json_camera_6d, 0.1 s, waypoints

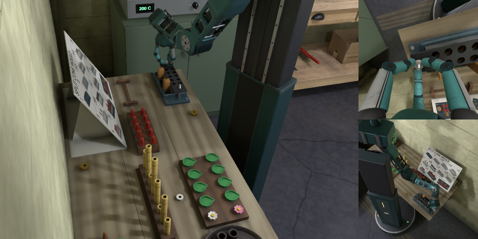R -55 -259 1625, -3 75 66, -45 58 -68, 16, tips 0 -15 152, 14 8 152, -15 9 152. Base. Camera 1741, 6 -77 -64
{"arm": {"position": [-0.055, -0.259, 1.625], "rotation": [0.895, 0.311, -0.320, -0.445, 0.581, -0.681], "gripper": 0.016, "thumb": [0.000, -0.015, 0.152], "index": [0.014, 0.008, 0.152], "middle": [-0.015, 0.009, 0.152]}, "base": [0.000, 0.000, 0.000]}

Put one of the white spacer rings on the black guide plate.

{"arm": {"position": [-0.055, -0.259, 1.625], "rotation": [0.895, 0.311, -0.320, -0.445, 0.581, -0.681], "gripper": 0.001, "thumb": [0.000, -0.009, 0.149], "index": [0.005, 0.004, 0.147], "middle": [-0.006, 0.003, 0.147]}, "base": [0.000, 0.000, 0.000]}
